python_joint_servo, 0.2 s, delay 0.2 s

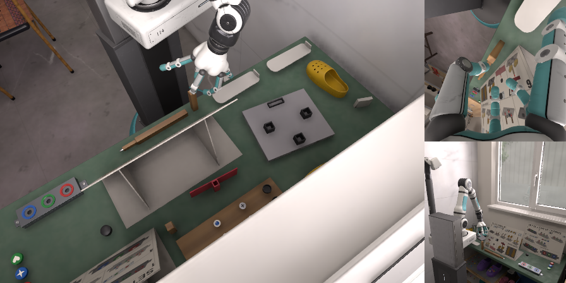R joints -4 11 139 -26 47 58, 343 -61 160, -22 -34 -91, 84 -54 0, 46, tips 0 -31 147, 111 -36 131, 18 25 147, -18 25 147, -111 -36 131. Torso joints 738. Camera 800 -388 867, -36 28 -89, 68 73 -5
arm.servo_j([-0.068, 0.196, 2.434, -0.454, 0.827, 1.004])
arm.gripper.move(0.046)
arm.move_thumb(0.000, -0.031, 0.147)
arm.move_index(0.111, -0.036, 0.131)
arm.move_middle(0.018, 0.025, 0.147)
arm.move_ring(-0.018, 0.025, 0.147)
arm.move_little(-0.111, -0.036, 0.131)
torso.move(0.738)

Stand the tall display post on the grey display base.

arm.servo_j([-0.013, 0.221, 2.450, -0.407, 0.772, 0.912])
arm.move_thumb(0.000, -0.031, 0.146)
arm.move_index(0.114, -0.037, 0.128)
arm.move_ring(-0.019, 0.025, 0.147)
arm.move_little(-0.114, -0.037, 0.128)
